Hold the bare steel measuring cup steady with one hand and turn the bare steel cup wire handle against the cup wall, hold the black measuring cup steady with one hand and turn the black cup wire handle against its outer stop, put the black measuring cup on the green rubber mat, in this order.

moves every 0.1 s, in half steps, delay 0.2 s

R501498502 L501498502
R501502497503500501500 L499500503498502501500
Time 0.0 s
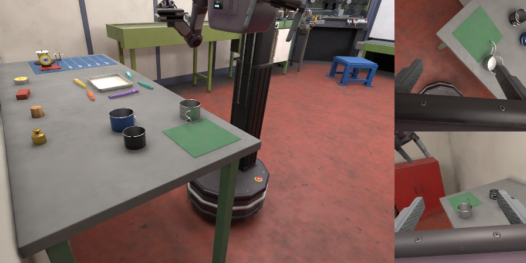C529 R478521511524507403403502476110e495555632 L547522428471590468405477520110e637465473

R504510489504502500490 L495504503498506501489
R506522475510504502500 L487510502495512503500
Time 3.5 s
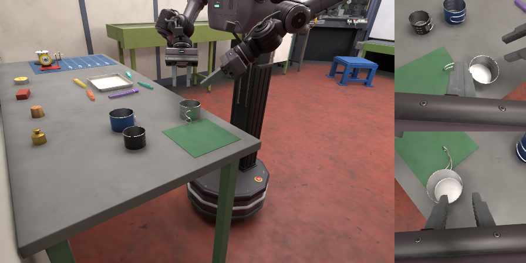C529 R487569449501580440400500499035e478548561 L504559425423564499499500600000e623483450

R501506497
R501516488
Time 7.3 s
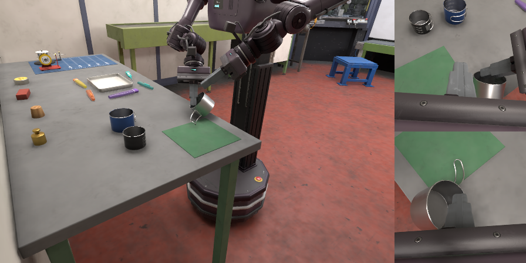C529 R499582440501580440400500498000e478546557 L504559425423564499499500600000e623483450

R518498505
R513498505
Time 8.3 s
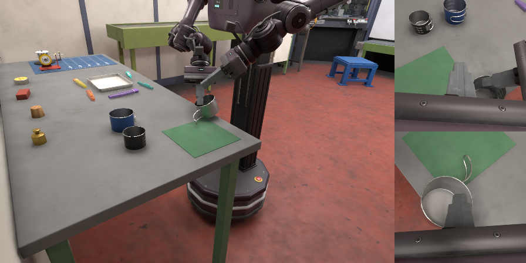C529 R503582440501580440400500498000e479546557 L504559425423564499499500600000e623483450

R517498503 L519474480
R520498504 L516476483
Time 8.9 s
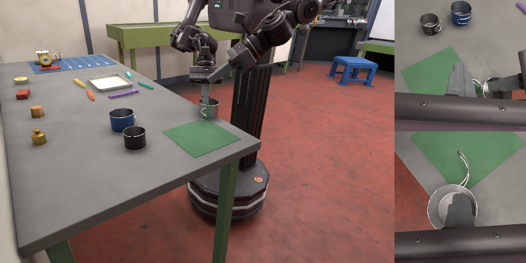C529 R508582441501580440400500498000e481547557 L509553419423564499499500600000e625479453

hold
hold
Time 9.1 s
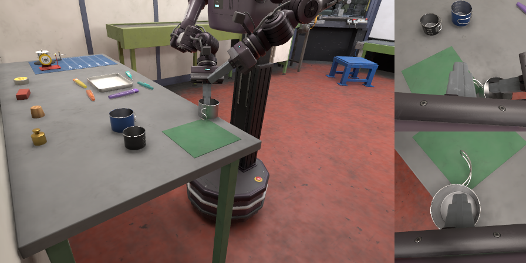C529 R509582441501580440400500498000e482547556 L509553419423564499499500600000e625479453

R500490504
R500478509500500500514
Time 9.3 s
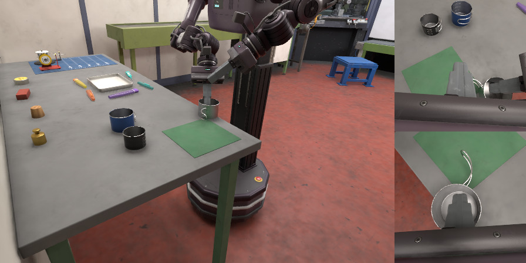C529 R509582441501580440400500498000e482547556 L509553419423564499499500600000e625479453

R498466514500502500506e501498493
R499462516502504499500e497492488
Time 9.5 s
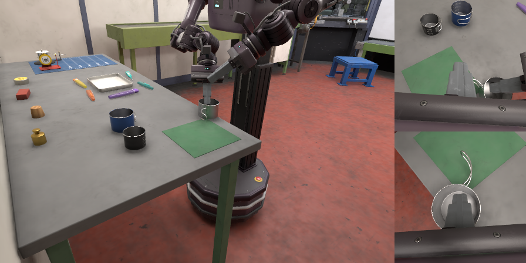C529 R509579441501580440400500498000e482547557 L509553419423564499499500600000e625479453

R499474512e488482484
Re476474482
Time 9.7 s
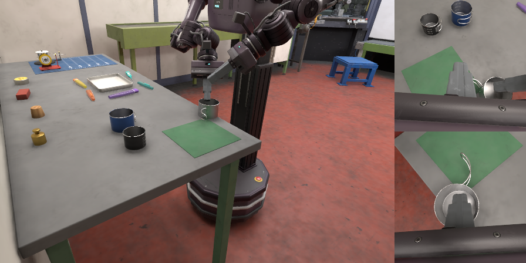C529 R509576443500580440400500499000e482547556 L509553419423564499499500600000e625479453

Re469470481
R499500503500502500514e469468481
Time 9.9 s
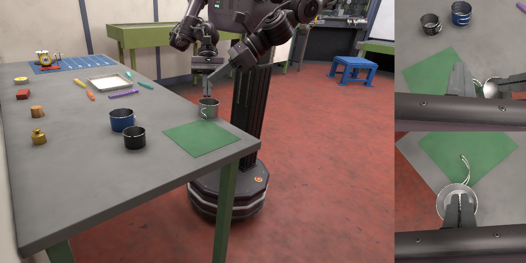C529 R509574443500581441400500500002e481546555 L509553419423564499499500600000e625479453

R494496512504510500500e483476484
R488492521508520498500e505492487
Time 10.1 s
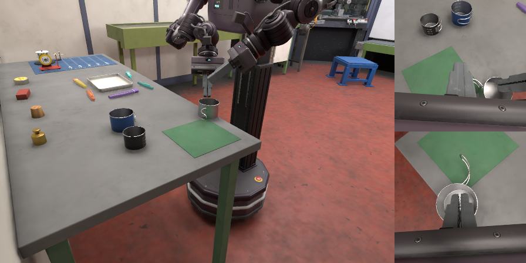C529 R509574443500581441400500500002e477543554 L509553419423564499499500600000e625479453

R492494519506518499500e506494488
R498498510e494484487
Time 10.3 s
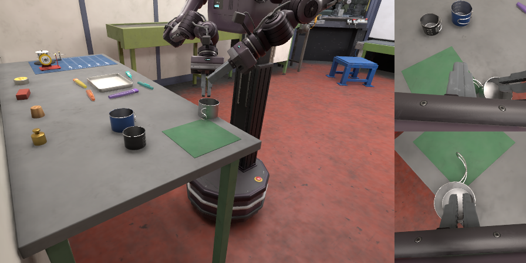C529 R508574445496582443400500508016e475540552 L509553419423564499499500600000e625479453

R499498503500502500514e484476485
R494498512504510498500e498486487
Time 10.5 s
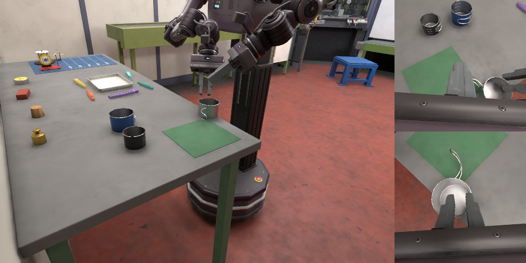C529 R507574446494583444401500511016e475540551 L509553419423564499499500600000e625479453

R486498522508522498507
R489498523510524498500
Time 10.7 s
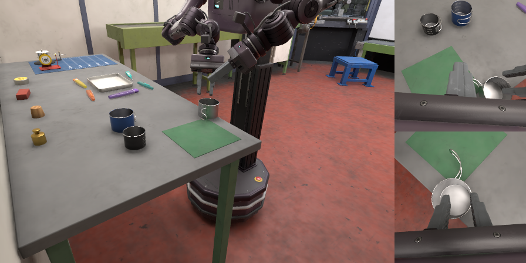C529 R507574446493583445401500513030e473538550 L509553419423564499499500600000e625479453

R492498519508518498500e524502486
R495498513504510500500e510496489
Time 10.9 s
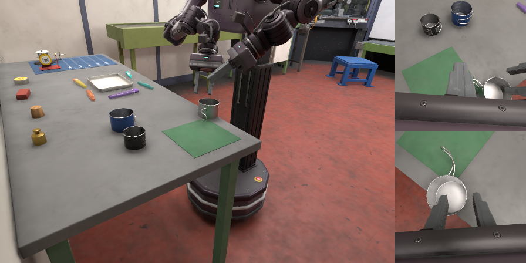C529 R505574449488586450403501524036e477539549 L509553419423564499499500600000e625479453

hold
hold
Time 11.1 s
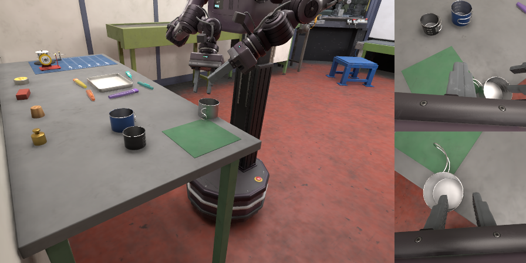C529 R505574450487586451404500527036e478539548 L509553419423564499499500600000e625479453

hold
hold
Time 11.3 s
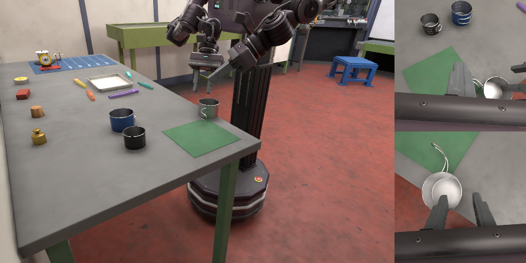C529 R504574450486587452404500528036e478539548 L509553419423564499499500600000e625480453

hold
hold
R502498504
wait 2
R500504500
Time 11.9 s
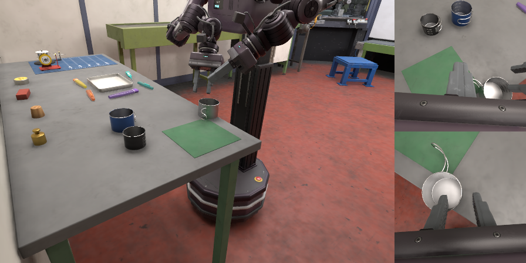C529 R504574450486587452404500528036e479539548 L509553419423564499499500600000e625480453

R498512496
R496520491
R494528487500498500500
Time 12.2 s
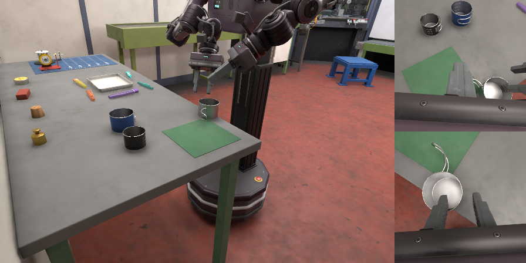C529 R505575450486587452404500528036e478538548 L509553419423564499499500600000e625480453

R493528486
R495524489
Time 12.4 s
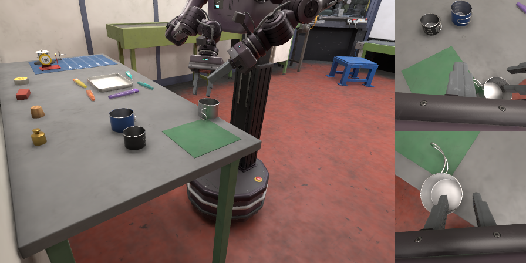C529 R504577449486587452404500528036e477538548 L509553419423564499499500600000e625480453

R498518492
R499512494
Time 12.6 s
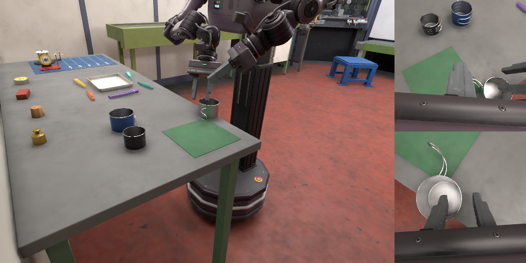C529 R503581446486587452404500527036e475536547 L509553419423564499499500600000e625480453

R498508496
R500504500
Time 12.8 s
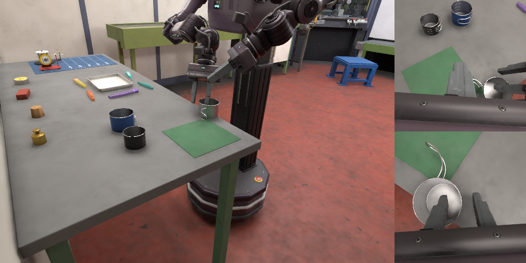C529 R503583445486587452404500527036e475536547 L509553419423564499499500600000e625480453

hold
hold
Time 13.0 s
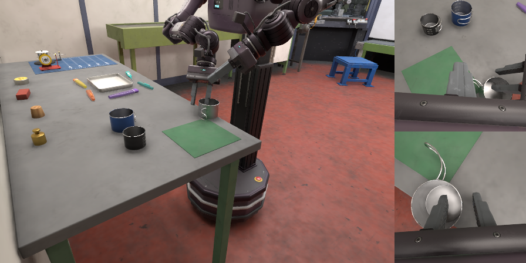C529 R503584445486587452404500527036e475535547 L509553419423564499499500600000e625480453

R502498504500500500464
hold
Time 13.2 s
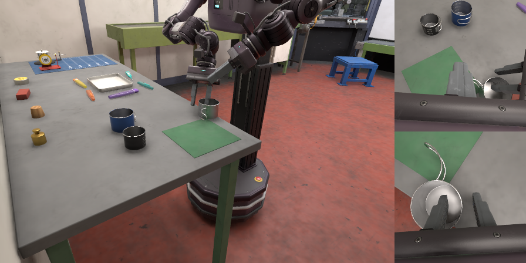C529 R503584445486587452404500527036e475535547 L509553419423564499499500600000e625479453

hold
hold
R499498503
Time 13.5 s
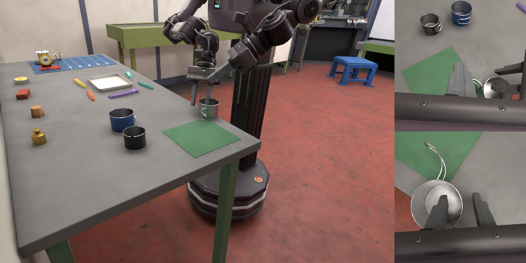C529 R503584445486587452404500527031e475535547 L509553419423564499499500600000e625479453

hold
hold
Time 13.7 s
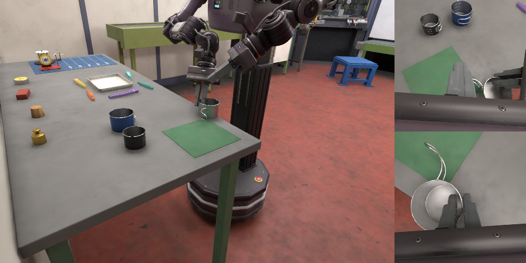C529 R503584445486587452404500527007e475535547 L509553419423564499499500600000e625480453

hold
R496490500500496500500 L496504506
R488482497500492500500 L490512507
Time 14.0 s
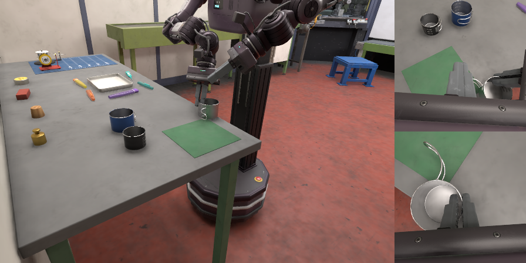C529 R503584445486587452404500527006e475535547 L509553419423564499499500600000e625480453

R470474492500484500500 L480526509
R456472486503476501500 L471536514500498500500
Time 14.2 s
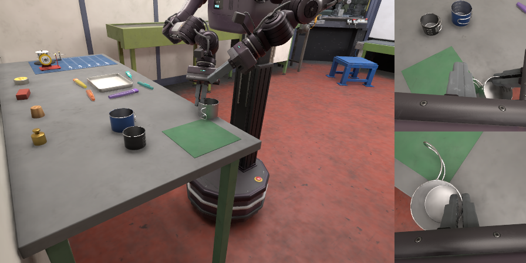C529 R502583444487587452403500525006e474534547 L508554420423564499499500600000e625480452

R448480483504472500500 L465542514
R449488482502472499500 L462544513
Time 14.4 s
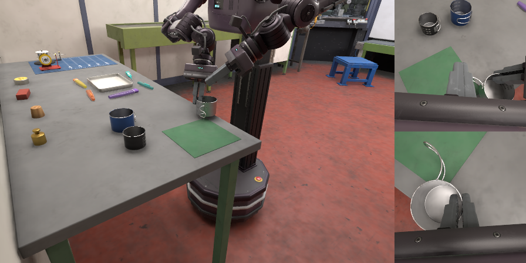C529 R498580443491587452402499518006e471531546 L506558421423564499499500600000e622483449

R461494487502478499500 L463540511
R475494494500486500500 L466534507499498498500
